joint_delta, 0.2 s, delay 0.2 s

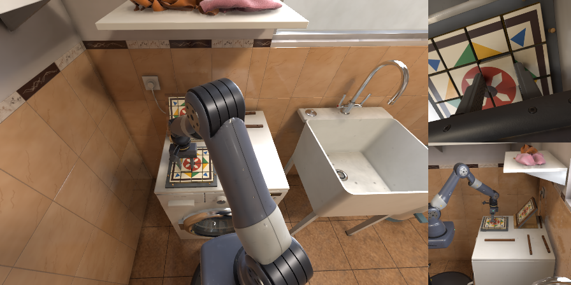R joints -26 49 80 4 56 -152, 483 222 44, -10 0 -99, 7 100 0, 44. Torso joints 538. Base. Camera 20 146 711, 66 -7 -75, -11 -99 0

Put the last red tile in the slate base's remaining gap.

R500503501500496500515 B500500500
